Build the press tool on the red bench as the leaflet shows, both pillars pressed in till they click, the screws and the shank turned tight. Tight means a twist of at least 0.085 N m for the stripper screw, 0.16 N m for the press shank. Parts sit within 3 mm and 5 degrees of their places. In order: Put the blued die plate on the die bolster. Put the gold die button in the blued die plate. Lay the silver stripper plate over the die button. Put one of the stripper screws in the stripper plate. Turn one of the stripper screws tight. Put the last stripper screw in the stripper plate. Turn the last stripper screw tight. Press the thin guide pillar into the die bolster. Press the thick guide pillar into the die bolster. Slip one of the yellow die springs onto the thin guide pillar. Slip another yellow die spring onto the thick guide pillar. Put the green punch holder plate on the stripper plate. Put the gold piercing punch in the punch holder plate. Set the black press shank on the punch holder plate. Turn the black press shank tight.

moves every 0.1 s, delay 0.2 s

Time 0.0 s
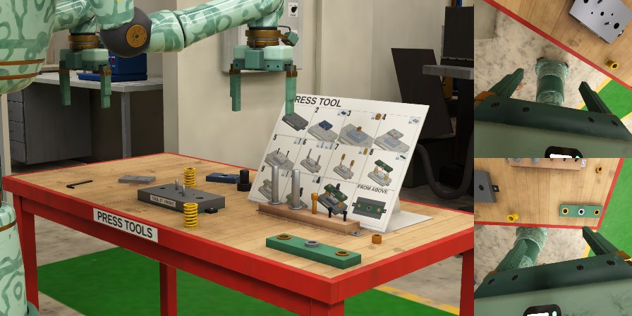C510 R515542614500600500586500449110e453501579 L413545674500600500586500449110e354502634

hold
R501500499500499499500
R505499499498495497500
R512498499495489493500e506500496
R522497499491481488500e510500492
R529496500487473484500e513499490
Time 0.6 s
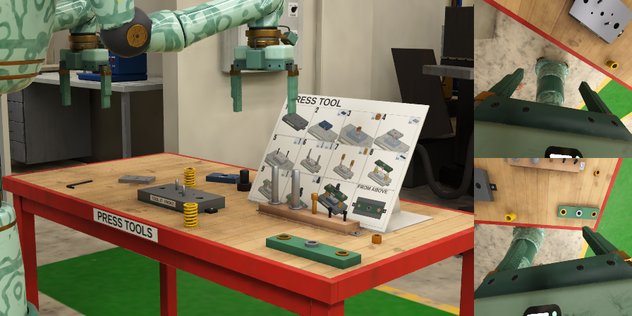C510 R516542614504600498589496454110e453501579 L413545674500600500586500449110e354502634

R536493503484466480500e515498488
R540491507480459477500e517498485
R540490513476454476500e519498482
R538490519473450475500e520497480
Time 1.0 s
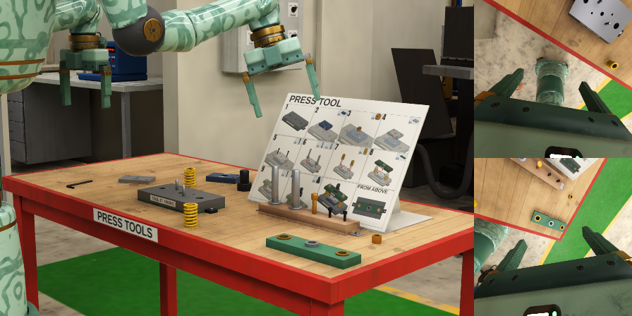C510 R530539615533593485594466499110e459501575 L413545674500600500586500450110e354502634

R533494524469447476500e520495478
R524501527467446477500e520494476
R514511527465446479500e520494474
R504521523464447482500e520493474
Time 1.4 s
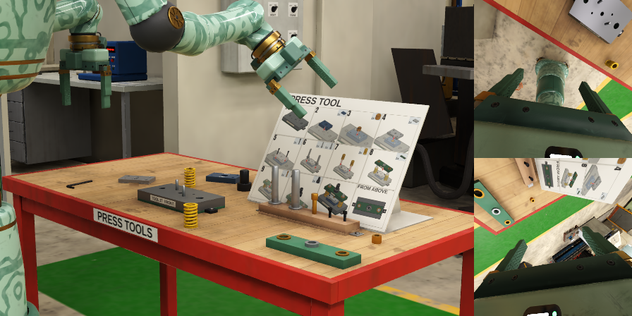C510 R546536624574567491549457576110e467499568 L413545674500600500586500450110e354502634

R496530516464449484500e519491474
R490537506466453487500e517490474
R486541496469458490500e515490476
R484542488472463493500e513490478
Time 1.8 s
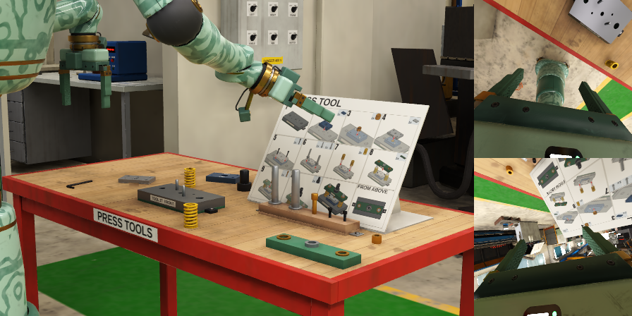C510 R547546633585548522472505596110e476496558 L413545674500600500586500449110e354502634

R485537482476469496500e511491481
R488530481481476498500e509492486
R491522484486483498500e506494491
R495513490492490499500e504496495
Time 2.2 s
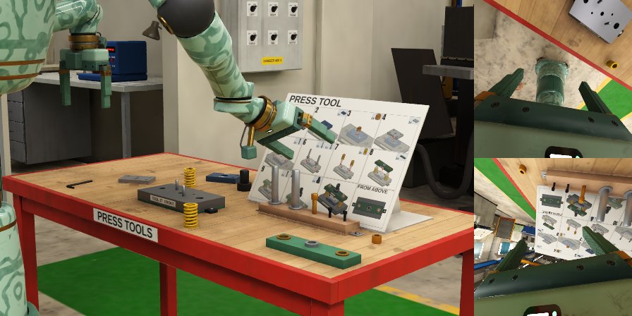C510 R541562628573553543433543561110e481492549 L413545674500600500586500449110e354502634

R498505496
hold
hold
hold
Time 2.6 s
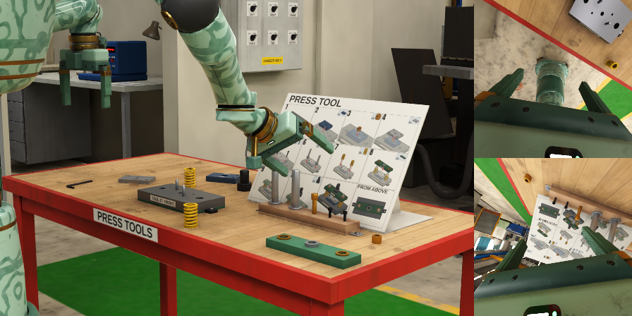C510 R539567625568556546427549548110e483490546 L413545674500600500586500449110e354502634

hold
R499498503500498500500
R496496511499493498500
R493492521498486495500
R488487532497478493500
R482484540496471490500
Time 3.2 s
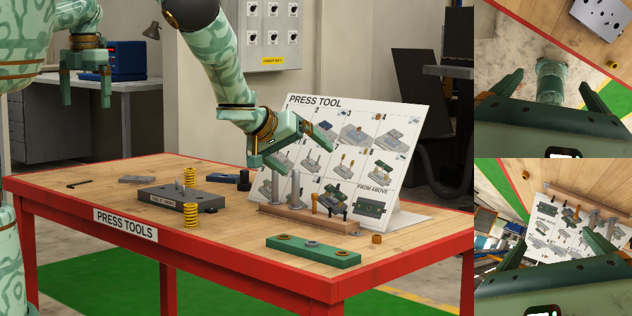C510 R539567627567556549426550544110e484490547 L413545674500600500586500449110e354502634

R474483544494464487500
R466483545492459485500
R458486541490454482500
R453490532488451480500
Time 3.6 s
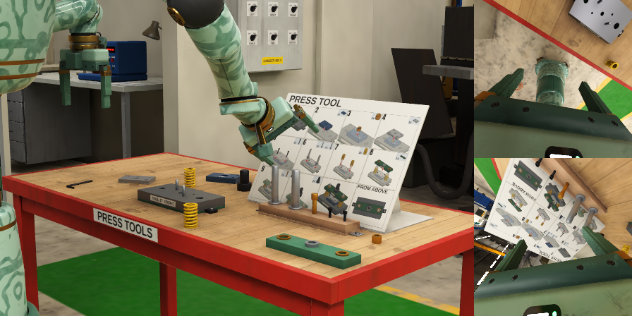C510 R531561643550551570423564508110e486488550 L413545674500600500586500449110e354502634

R451495520486448478500
R454501506484447476500
R460507492482446475500
R470511480480447475500
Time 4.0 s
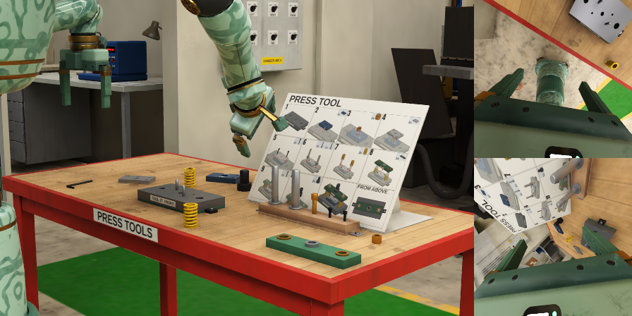C510 R512557657510556582462578451110e490483555 L413545674500600500586500449110e354502634

R484513469479450476500
R498512462478454477500e508488509
R510509459478458478500e507489508
R518505459479463479500e507489508
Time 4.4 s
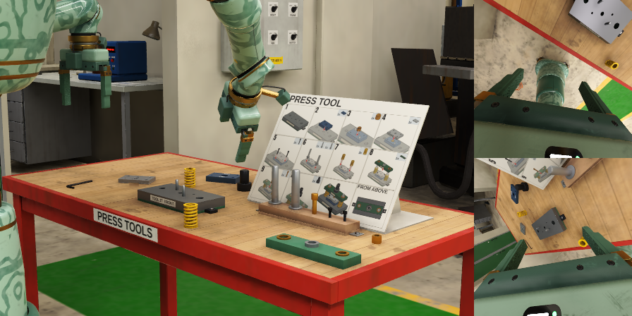C510 R499561650481580557540560430110e495477560 L413545674500600500586500449110e354502634

R524501462480468482500e506489507
R525497467481474485500e504491507
R523495474485480488500
R519494482489486491500
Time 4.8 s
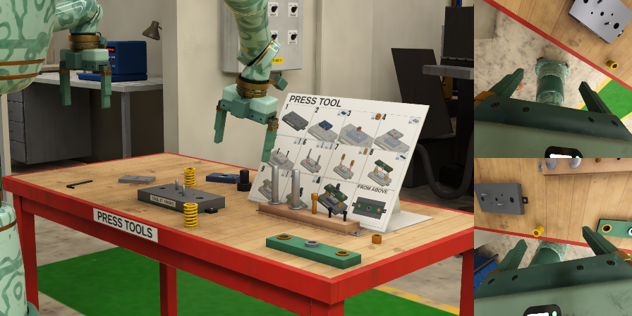C510 R506564633487597520587520454110e498472562 L413545674500600500586500449110e354502634

R511496489493492494500
R505498495496496497500
hold
hold
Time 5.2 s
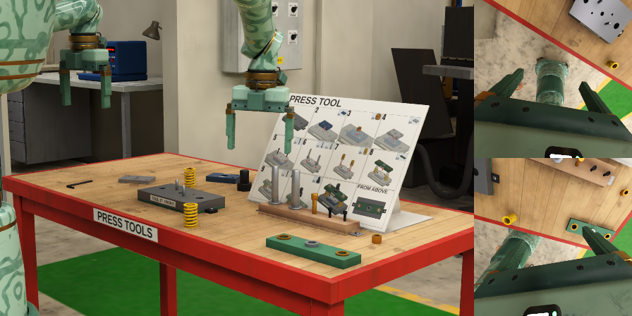C510 R514562625499600501596501473110e499470564 L413545674500600500586500449110e354502634

hold
L499499499
Re502502498 Le502504498
Re503504496 L500499500e504507498
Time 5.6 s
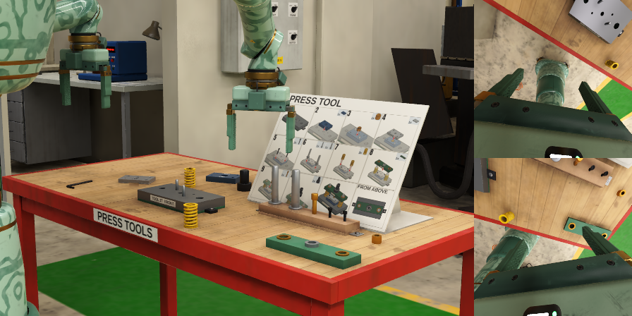C510 R514562624500600500597500474110e499470564 L413545674500600500586500449110e354502634

Re503504496 Le504508498
hold
hold
hold
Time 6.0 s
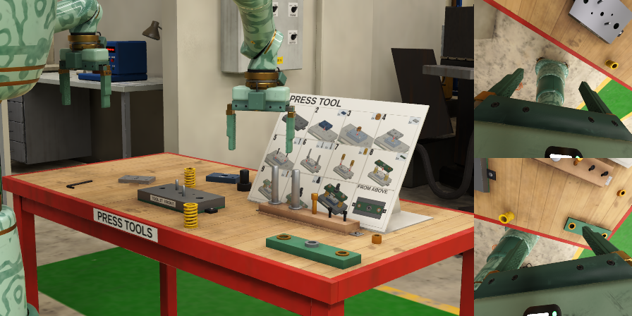C510 R514562624500600500597500474110e500471563 L413545674500600500586500449110e355504633

hold
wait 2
Le492501512
L500500500e483499527
Le479494536
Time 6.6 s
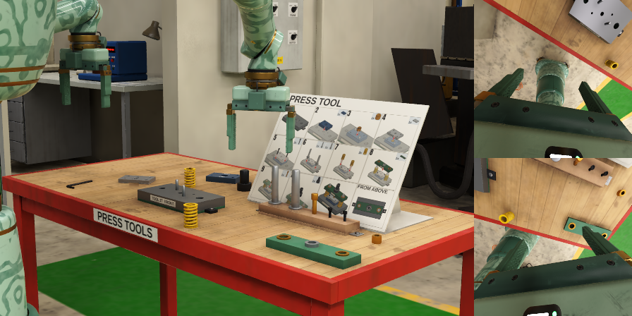C510 R514562624500600500597500474110e500471563 L413545674500600500586500449110e355504633

L499500500e479489539
Le481485540
Le484480539
Le488477538
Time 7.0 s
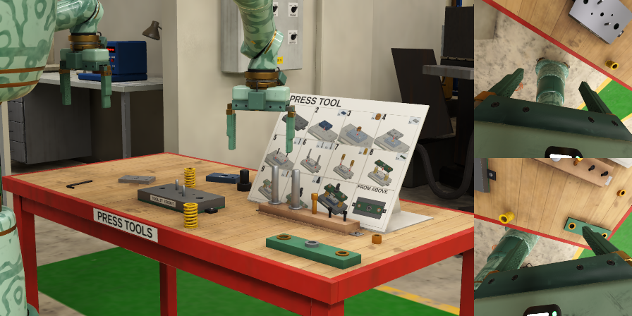C510 R514562624500600500597500474110e500471563 L413545674500600501586500449110e347502647

L499500500e491474537
Le494471534
Le497469531
Le500467529
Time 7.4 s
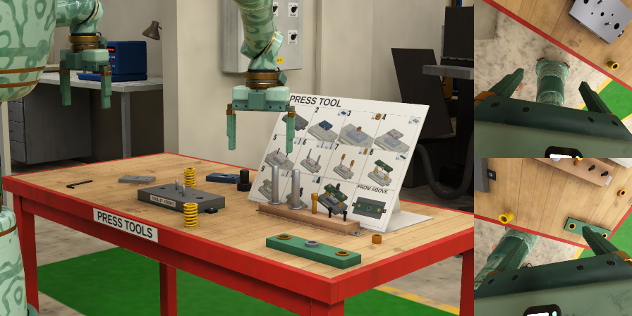C510 R514562624500600500597500474110e500471563 L414545674500600501586500449110e342493663

Le503466526
Le506465523
L499499500e508465520
Le511465516
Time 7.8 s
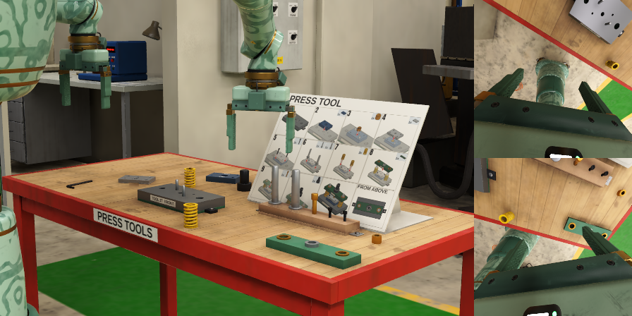C510 R514562624500600500597500474110e500471563 L414545674500600501586500450110e342479675

L499499500e511468512
Le507481506
hold
hold
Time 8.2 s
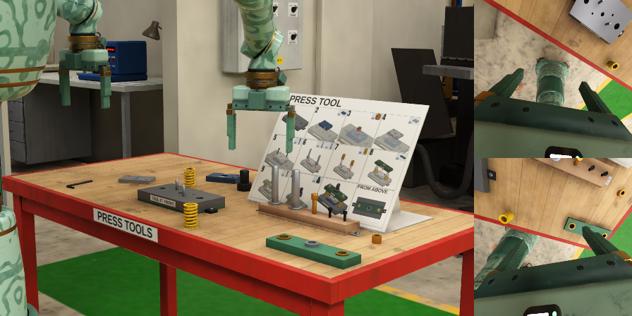C510 R514562624500600500597500474110e500471563 L413545674500600500586500450110e346465682

hold
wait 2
Re502502498 Le500501501
hold
Re503503497 Le499502502
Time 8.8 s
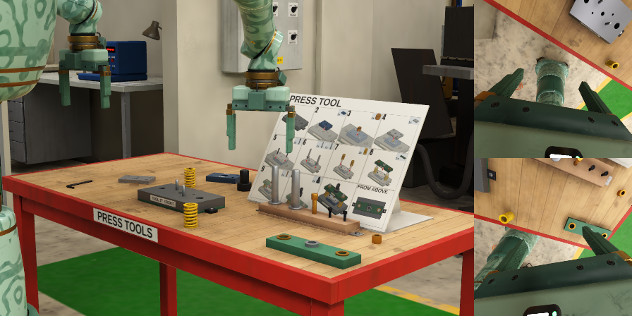C510 R514562624500600500597500474110e500471563 L413545674500600500586500450110e347463682

hold
R499499499e503505496 L499499500e499504502
Re504505496 Le499505503
Re504506496 Le499506503
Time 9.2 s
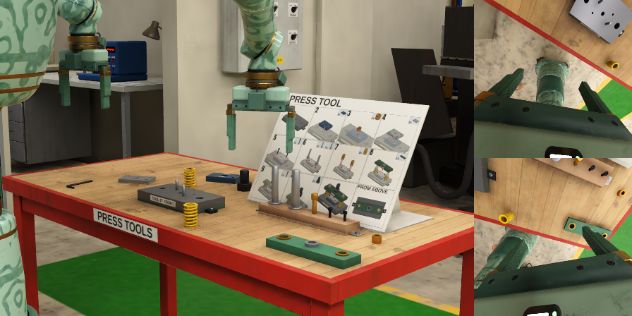C510 R514562624500600500597500474110e501472562 L413545674500600500586500450110e346464683

Re504506496 Le499504503
Re504507496 Le499505503
Re504508496 Le499506504
Re504509496 L500499500e499506504
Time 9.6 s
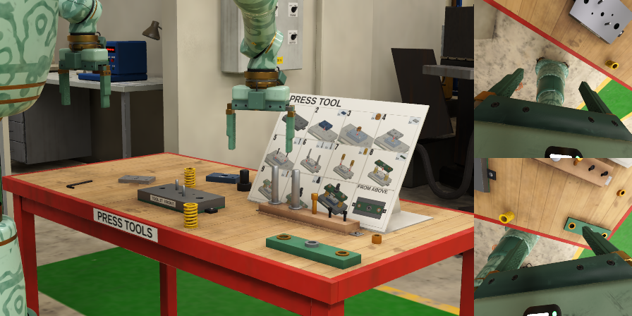C510 R514562624500600500597500474110e502475560 L413545674501600500586500450110e346466685

Re504509496 Le499507504
Re504509496 Le499507504
Re504510496 Le499507504
R500499500e504511496 Le500506504
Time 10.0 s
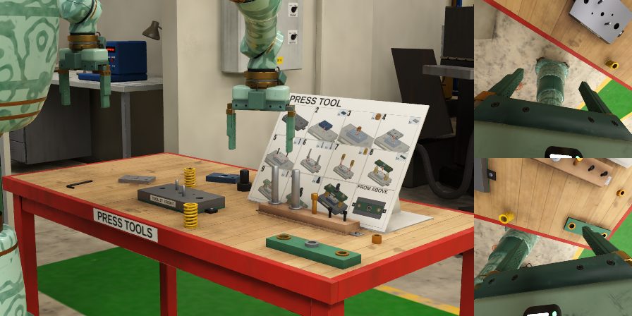C510 R514562624500600500597500474110e504478558 L413545674500600500586500450110e345469686

Re504511496 L500499500e500507504
Re504511496 Le499507504
Re504511497 Le499507504
Re504512497 L500500500e500507503
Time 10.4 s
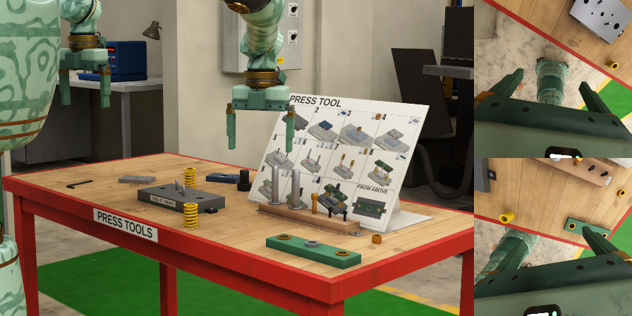C510 R514562624500600500597500474110e506483556 L413545674500600500586500449110e344472688

Re503513497 Le500508503
Re503512498 Le500507503
Re503511498 Le500507503
Re503511498 Le500507503
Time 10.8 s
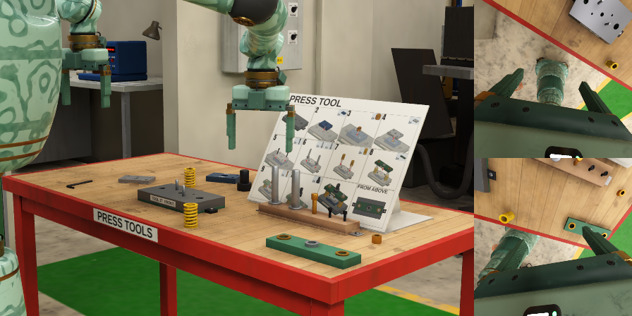C510 R514562624500600500597500474110e508488554 L413545674500600500586500449110e344475690

R500500501e503512499 Le500506503
Re503513499 Le500507503
Re503513498 Le500507503
Re503513498 Le500507502
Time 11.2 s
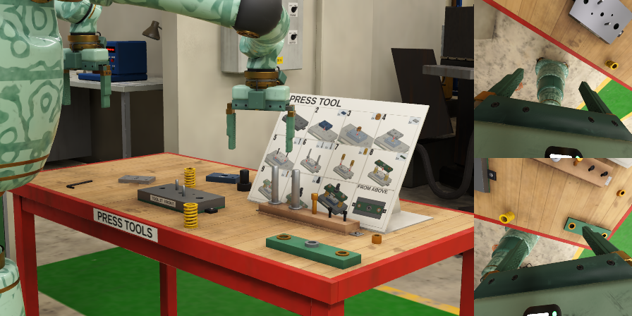C510 R514562624501600500597500474110e509493553 L413544674501600500586500449110e344478691

Re503513498 Le500507502
Re503513499 Le500507502
Re503514499 L500500500e500508502
Re503514499 Le500508502
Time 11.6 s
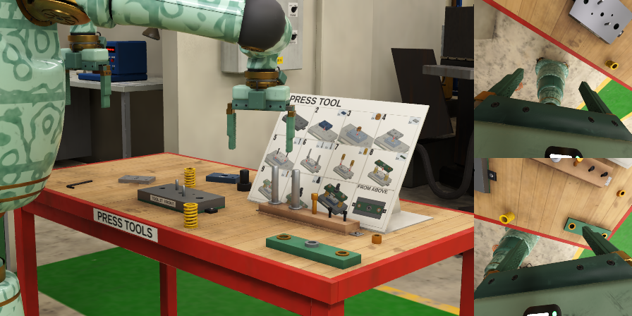C510 R514562624501600500597500474110e510498552 L413544674500600500586500449110e344481692

Re503514500 Le500507502
Re503514500 Le500507502
Re503515501 Le501508502
Re503515501 L500500500e501508502
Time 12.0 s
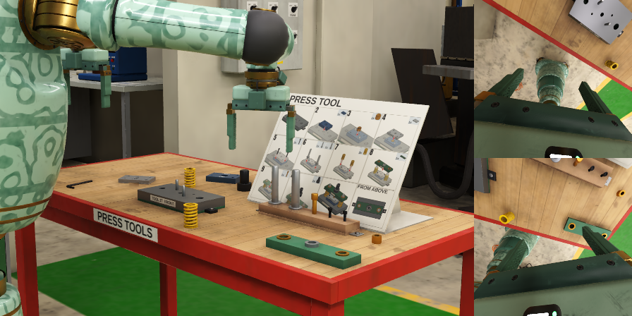C510 R514562624501600500596500474110e512504552 L413545674501600500586500449110e343484693

Re503513501 Le501507501
Re502512502 Le500506501
R499500500e502510502 Le500505501
R499501500e502509502 Le501505501
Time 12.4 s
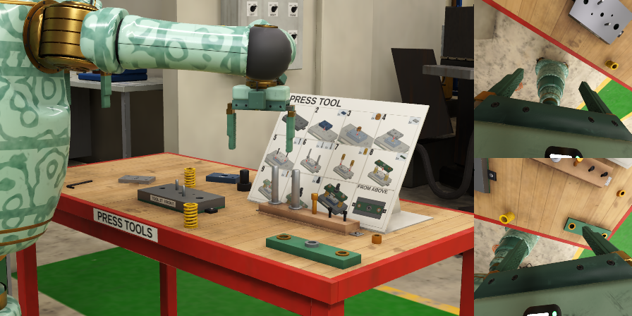C510 R514562624501600500596500474110e513511552 L413545674501600500586500449110e343488693

Re502509502 Le501506501
Re501508501 L500500500e500504500
Re501507501 Le500504500
Re501506501 Le501503500
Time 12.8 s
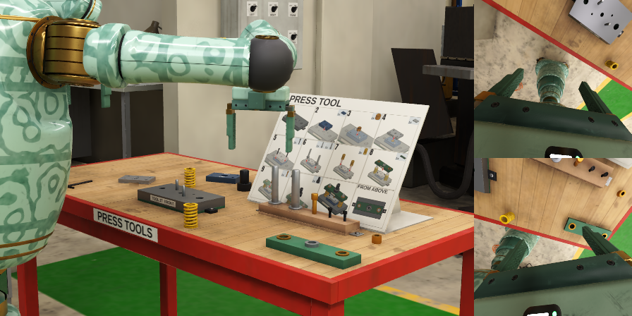C510 R514562624500600500596500474110e514515552 L413545674500600500586500449110e344490694

Re501506501 Le501503500
R500500500
Re501503501 L500501500e501502500
R500501500 Le500501500
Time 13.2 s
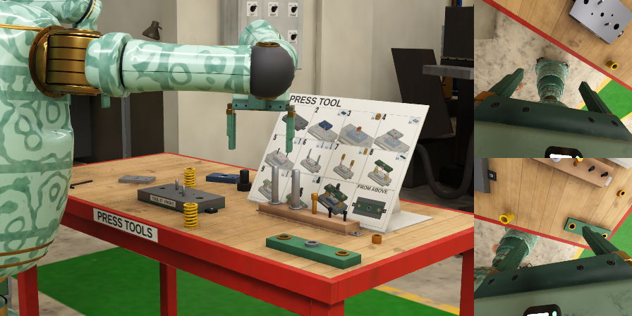C510 R514562624500600500596500474110e514517552 L413545674500600500586500449110e344491694

R500501500
hold
hold
hold
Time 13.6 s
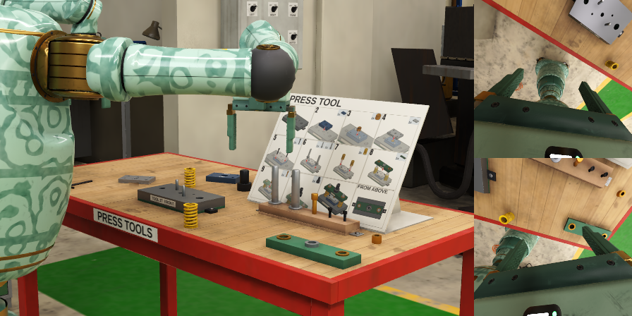C510 R515562624500600500596500474110e514518552 L413545674500600500586500449110e344491694

B501501499
B504502496
B506503493
B508505490
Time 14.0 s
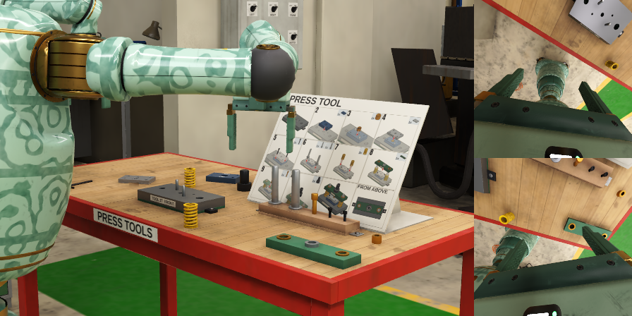C510 R515562624500600500596500474110e514518553 L413545674500600500586500449110e344491694

B511506487
B514508485
B516509482
B517510480
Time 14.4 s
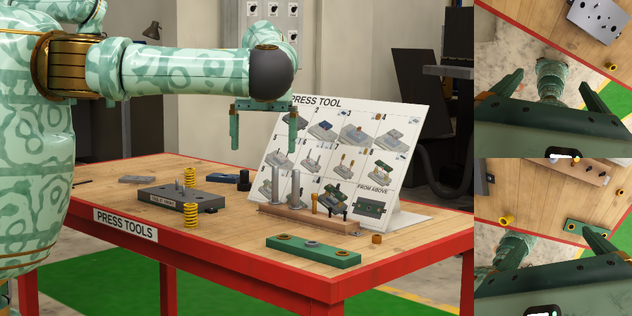C510 R516562624500600500596500471110e514518553 L416545677500600500585500447110e347491699

B519511478
B521512475
B523513473
B525513472
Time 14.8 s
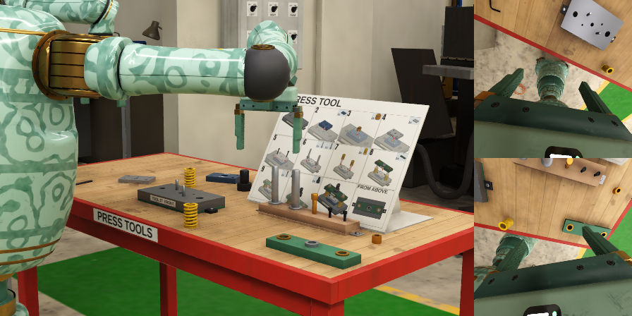C510 R519562625500600500594500465110e512518553 L422545683500600500581500442110e355491709

B526514471
B527515469
B528515468
B528516468
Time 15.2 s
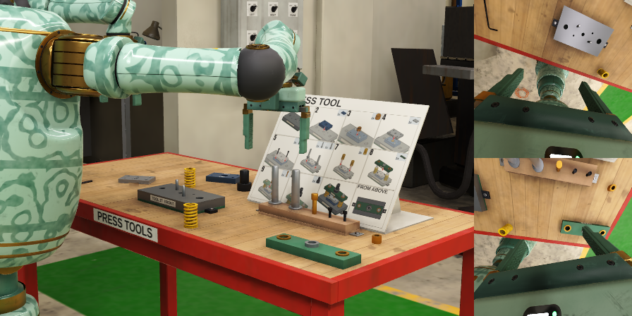C510 R523562625500600500590500457110e510518554 L432545691500600500576500435110e367491723

B528516468
B529515468
B528515468
B528516468
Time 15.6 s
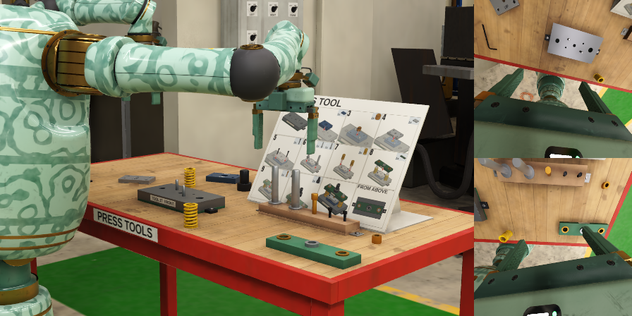C510 R527562624500600500586500449110e508518555 L443545699500600500569500428110e381491737

B527515469
B526514470
B525514471
B524514472
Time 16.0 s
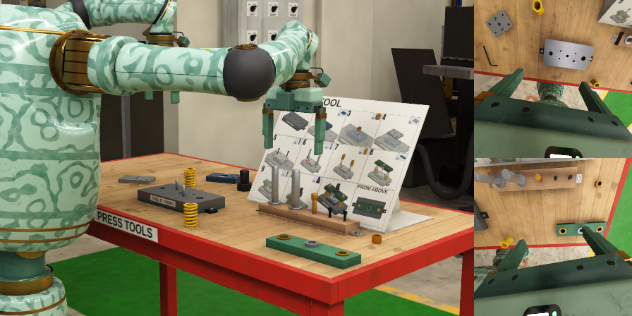C510 R532562623500600500581500441110e506518556 L455545706500600500562500422110e397491750

B523513474
B521511477
B519510479
B517509481
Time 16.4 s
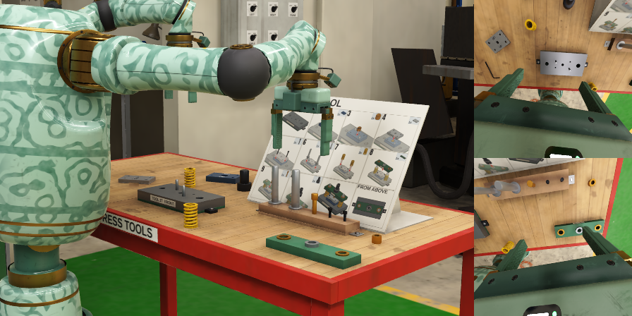C510 R535562622500600500575500434110e504518558 L466545711500600500555500417110e412491759

B514508483
B512507486
B510506488
B507505491
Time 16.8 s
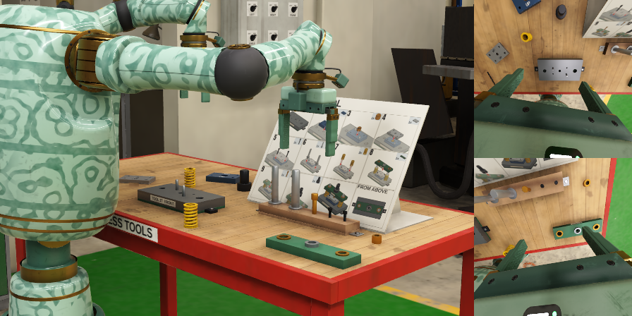C510 R538562621500600500571500430110e503518558 L475545714500600500550500414110e423491765

B505503495
B503501498
hold
hold
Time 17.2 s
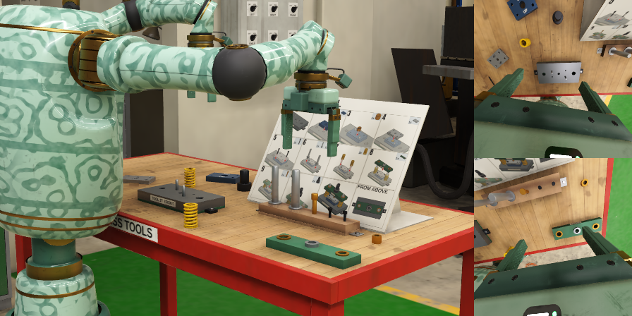C510 R539562621500600500569500428110e502518559 L478545715500600500548500412110e428491768

hold
hold
hold
L502508507500504500500
L504517516500509500500
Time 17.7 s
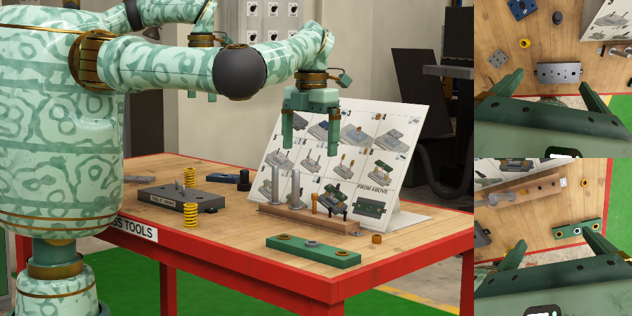C510 R539562621500600500569500428110e503518559 L478545715500600500548500412110e429491768

L507527527500514500500
L510534534500518500500
L511540538500521500500
L512542540500523500500
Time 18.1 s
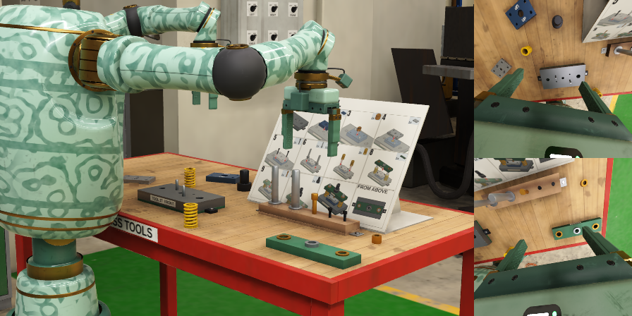C510 R539562621500600500569500428110e503518559 L480552722500600500537500407110e428499772

L512543541500523500500
L512543541501522499500
L511543541501522499500
L511542539501522499500
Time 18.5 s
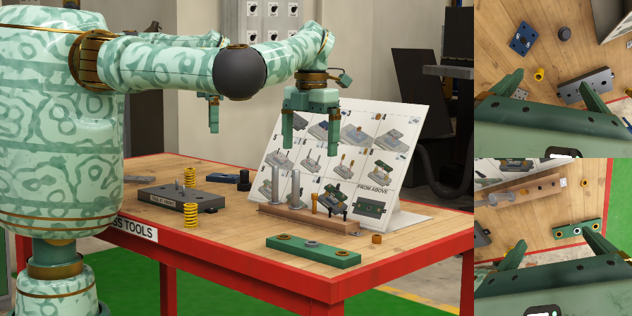C510 R539562621500600500569500428110e503518559 L486570739499600499504499400110e424516777

L510540534500519499500
L509537529500516499500
L506531520501511499500
L504522511501506499500
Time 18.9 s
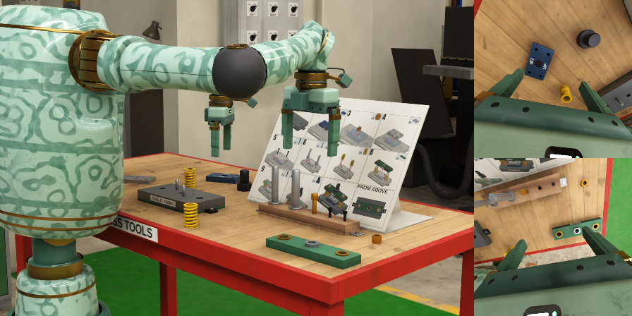C510 R539562621500600500569500428110e503518559 L490588756499600499473499404110e421530777

L502511505501503499500
L500503501
hold
hold
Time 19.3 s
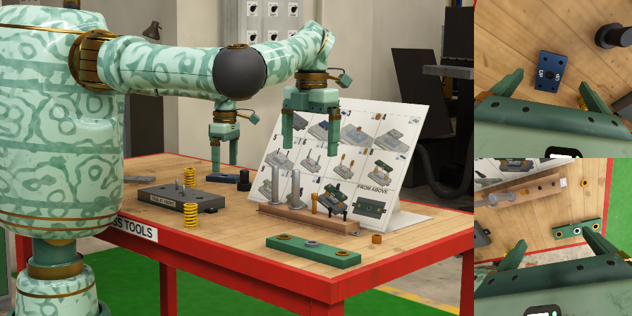C510 R539562621500600500569500428110e503518559 L492598762500600500462500408110e421536775

hold
hold
L500499500
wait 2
L500508503500500500474
L499517506
